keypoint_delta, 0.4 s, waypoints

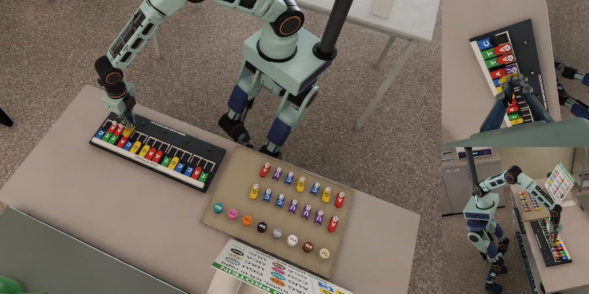R -314 1084 704, 0 100 1, 42 -1 91, 13. Base. Camera 1188, 2 87 49, 100 -2 0

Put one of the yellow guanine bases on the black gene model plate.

R418505540502499504497500494 B500500500
